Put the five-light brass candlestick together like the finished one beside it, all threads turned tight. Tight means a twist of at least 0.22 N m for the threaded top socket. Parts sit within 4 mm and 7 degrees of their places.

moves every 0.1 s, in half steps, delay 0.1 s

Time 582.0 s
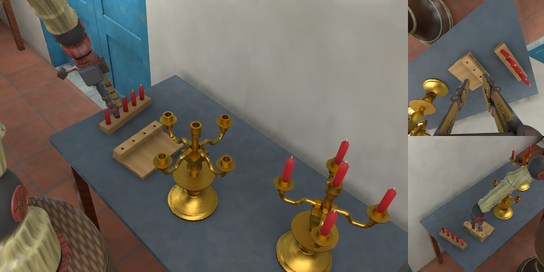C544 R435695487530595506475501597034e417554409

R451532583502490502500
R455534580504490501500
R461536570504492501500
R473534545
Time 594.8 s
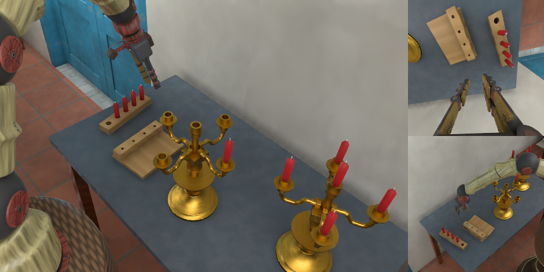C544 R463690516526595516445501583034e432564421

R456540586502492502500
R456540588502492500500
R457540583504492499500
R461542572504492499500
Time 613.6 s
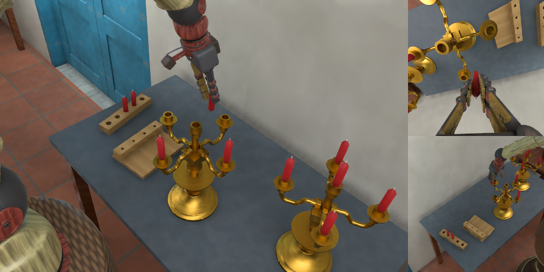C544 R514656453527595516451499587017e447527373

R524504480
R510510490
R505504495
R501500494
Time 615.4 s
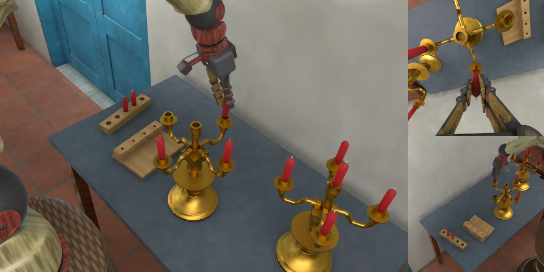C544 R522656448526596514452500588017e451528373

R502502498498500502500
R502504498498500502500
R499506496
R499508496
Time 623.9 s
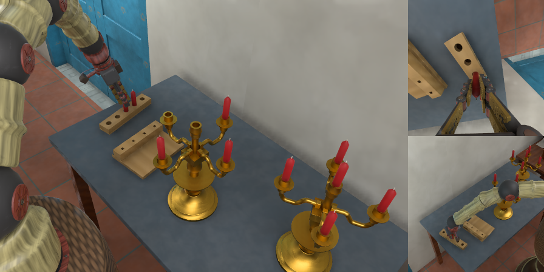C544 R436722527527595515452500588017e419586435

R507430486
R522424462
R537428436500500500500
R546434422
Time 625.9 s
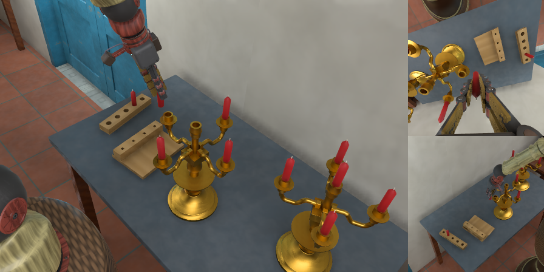C544 R478657457526595516451499587017e433524370

R516500472
R508510488
R505506493
hold
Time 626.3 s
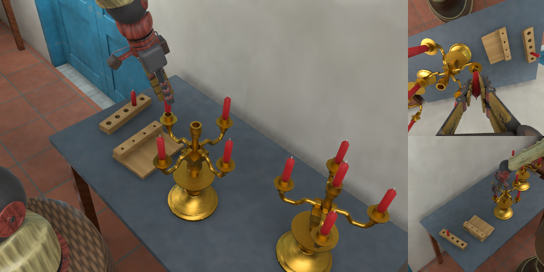C544 R482656450527595515451500587017e433522365

hold
hold
hold
hold
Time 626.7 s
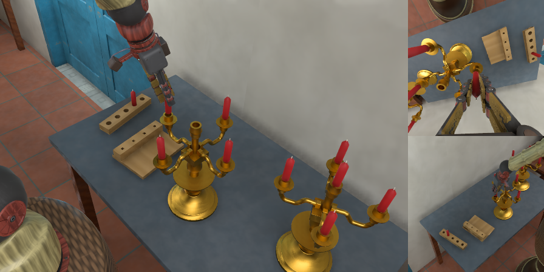C544 R483656449527595515451500587017e433522365

hold
hold
hold
hold
hold
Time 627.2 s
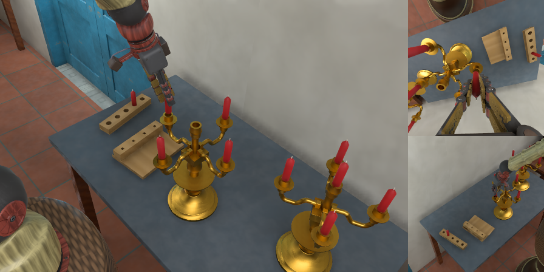C544 R483656449527595515451500587017e433522365

R500500498
R498504498
R498506498
R498508498
R499508496
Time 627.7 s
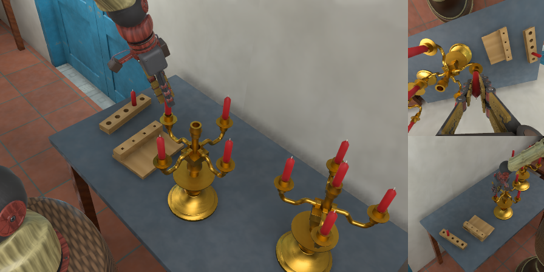C544 R482657449527595515452500587017e433522366

R499508496
R499506496
R499506496
R500508498
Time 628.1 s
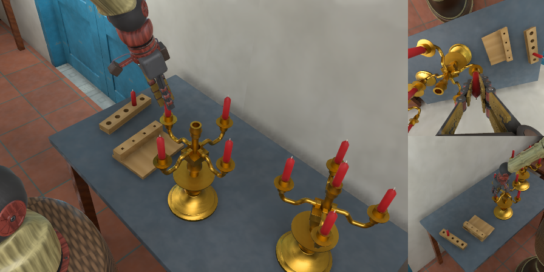C544 R482660449527595515451500587017e434523367

R500508498
R500508498
R499508496
R501506496
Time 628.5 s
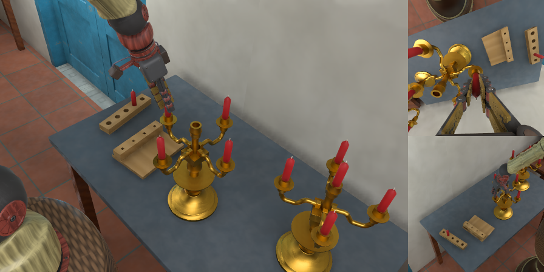C544 R482662450527595515451500587017e434524368

hold
hold
R499498496500500500514
hold
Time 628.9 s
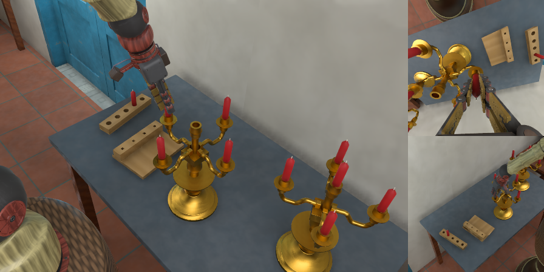C544 R482663450527595515451500587017e435525369

hold
hold
hold
hold
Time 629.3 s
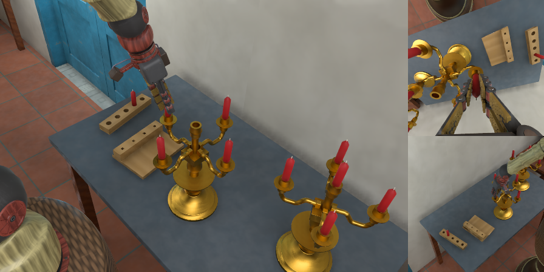C544 R482663449527595515451500587022e435525369

hold
hold
hold
hold
R502470498
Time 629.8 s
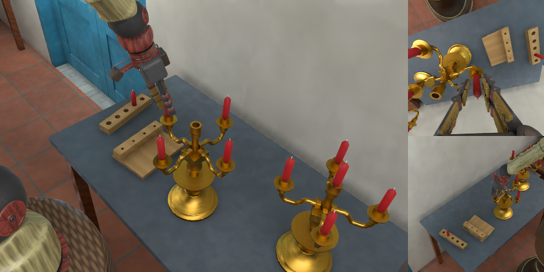C544 R482663449527595515451500587031e435525369

R503446503500500500503
R510440524
R514454552
R500490574
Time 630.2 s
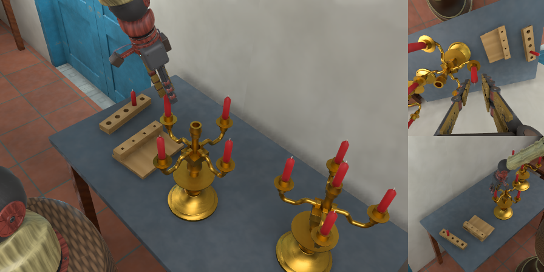C544 R484652455527595515451500587032e434523368

R478526585
R461546583
R454548576
R450550571
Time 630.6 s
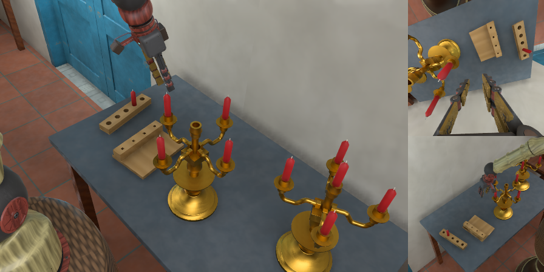C544 R478661474527595514452501588034e435530384

R450550569
R450552571
R451552573
R451552573
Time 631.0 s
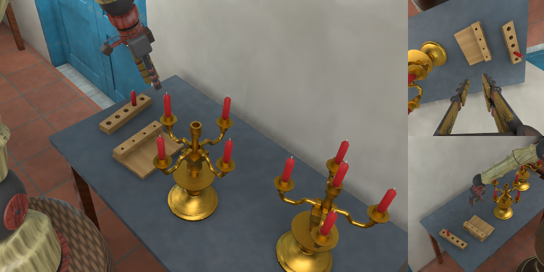C544 R468671488527595514452501588034e434537396

R451552573
R451552575
R453552574
R456550576
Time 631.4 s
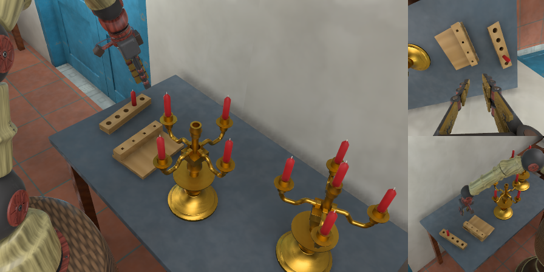C544 R457685507527595514452501588034e429553415

R458550577504500499500
R460550577
R460552577
R463550574
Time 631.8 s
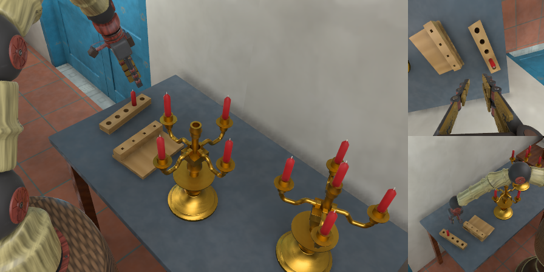C544 R448697525527595514452501588034e425570428

R467550565
R481542541
R491532516
R497516503
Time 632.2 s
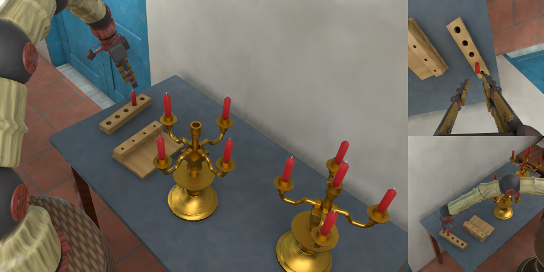C544 R443706535527595514452501588034e423582435

R500506498
R500502498
hold
hold
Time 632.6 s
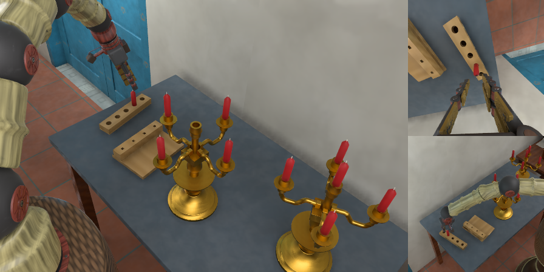C544 R443709535527595515452500588034e422584436

Re499512515
hold
hold
hold
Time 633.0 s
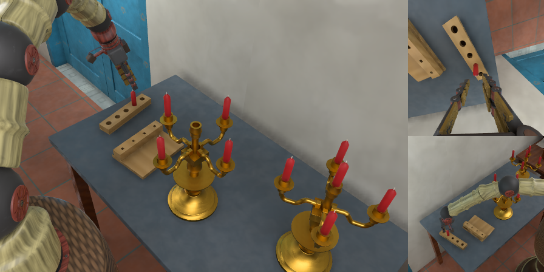C544 R443709536527595515452500588034e422584436

R500514498
R500532500
R502544498
R502540500
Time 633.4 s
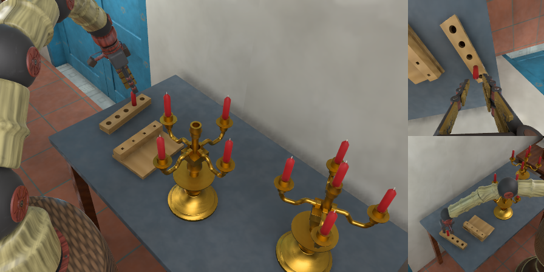C544 R443715536527595515452500588034e423589438

R499540496
R499538496
R499534496
R500526498500500500466
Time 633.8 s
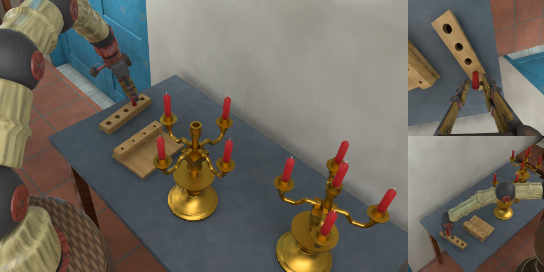C544 R443724536527595515452500588034e423596440

R499514496
R499504496
hold
hold
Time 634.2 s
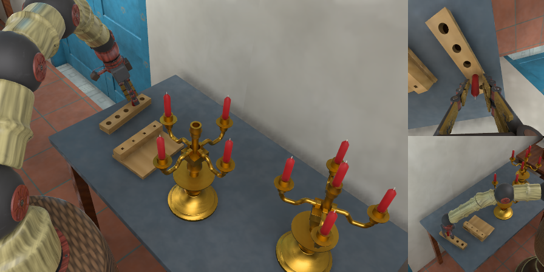C544 R443727536527595515452500588032e423598440

hold
hold
hold
hold
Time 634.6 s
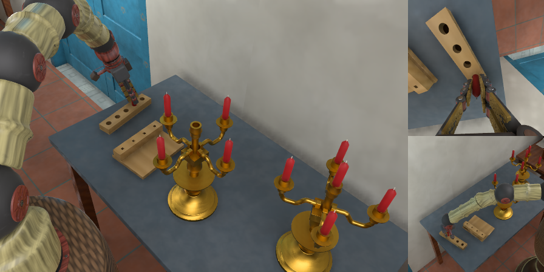C544 R443727536527595515452500588017e423598440

R501482496
R501470496
R500460498
R499458496
